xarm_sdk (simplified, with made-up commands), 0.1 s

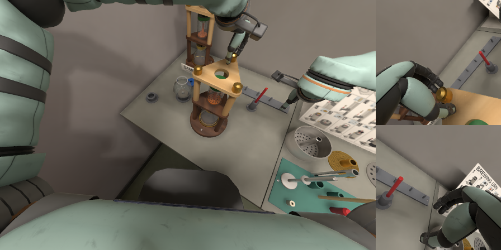R 411 -312 971, 0 0 -100, 65 -76 0, 45, tips 12 11 104, 20 68 105, 6 68 105. L 491 -103 1079, 0 0 -100, -80 59 0, 34, tips 15 -16 104, 17 -64 105, 2 -61 105. Base. Head 4 55. Camera 141 3 1323, 43 4 -90, 7 -100 -1
right.set_servo_cartesian([410.7, -312.3, 971.3, -180.0, -0.1, 40.3])
right.set_gripper_position(474)
right.move_thumb(12.4, 10.6, 104.2)
right.move_index(19.9, 67.9, 105.1)
right.move_middle(5.6, 68.3, 105.0)
left.set_servo_cartesian([491.3, -103.1, 1078.6, -179.9, 0.1, -126.5])
left.set_gripper_position(362)
left.move_thumb(14.6, -15.6, 104.2)
left.move_index(17.3, -63.8, 105.3)
left.move_middle(2.0, -61.3, 104.8)
base.move(0.0, 0.0, 0.0)
head.move(3.8, 55.4)

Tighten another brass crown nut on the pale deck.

right.set_servo_cartesian([410.4, -312.7, 971.4, -180.0, -0.1, 40.3])
right.set_gripper_position(477)
right.move_thumb(12.4, 10.8, 104.1)
right.move_index(19.9, 68.5, 105.0)
right.move_middle(5.6, 68.8, 105.2)
left.set_servo_cartesian([490.5, -103.5, 1080.0, -179.9, 0.1, -126.5])
left.set_gripper_position(371)
left.move_thumb(12.6, -15.6, 104.2)
left.move_index(19.4, -63.7, 105.6)
left.move_middle(5.0, -63.3, 104.8)
base.move(-0.2, -0.1, 0.0)
